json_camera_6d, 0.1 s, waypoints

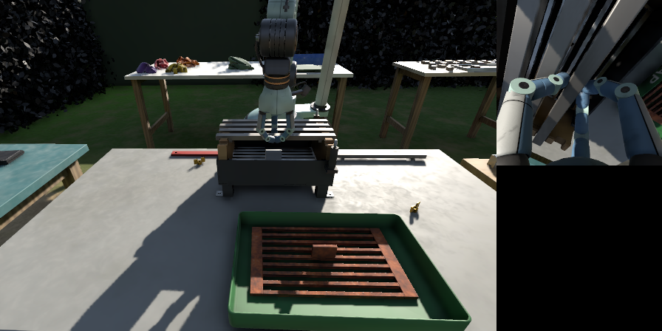R 73 -78 700, 4 77 64, -4 64 -77, 13, tips 0 -21 145, 6 9 141, -6 9 141. Base. Camera 451, -2 -87 -50
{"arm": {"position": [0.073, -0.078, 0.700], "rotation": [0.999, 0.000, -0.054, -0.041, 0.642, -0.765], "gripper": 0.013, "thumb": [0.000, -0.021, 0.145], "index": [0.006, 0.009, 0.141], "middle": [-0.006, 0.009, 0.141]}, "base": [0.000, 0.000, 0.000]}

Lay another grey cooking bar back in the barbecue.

{"arm": {"position": [0.073, -0.077, 0.701], "rotation": [0.998, -0.001, -0.055, -0.041, 0.643, -0.765], "gripper": 0.037, "thumb": [0.000, -0.028, 0.147], "index": [0.024, 0.015, 0.147], "middle": [-0.024, 0.016, 0.147]}, "base": [0.000, 0.000, 0.000]}
